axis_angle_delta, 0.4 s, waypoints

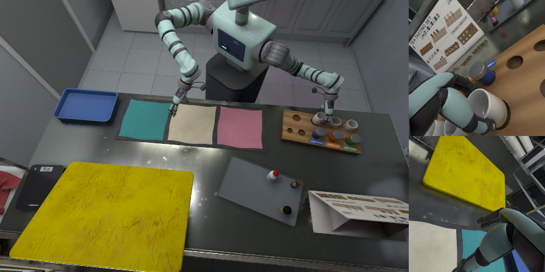R 557 63 194, 0 0 -100, 100 0 0, 81, tips 13 -10 103, 18 89 104, 3 90 105. L 17 604 73, 1 0 -100, -63 -78 -1, 47, tips 13 -7 105, 18 -67 105, 4 -67 105. Base. Camera 906 530 1055, -33 -29 -90, -68 73 1

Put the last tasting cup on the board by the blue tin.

right position: 0.0 0.0 0.0; rotation: 0.99 -0.13 0.00 0.1
left position: -0.1 0.1 -0.3; rotation: 0.09 1.00 0.01 0.5; gripper: 3.3; thumb: 0.0 -1.7 -0.2; index: -0.1 1.1 -0.2; middle: 0.0 0.8 -0.2
base: 0.0 0.0 0.0
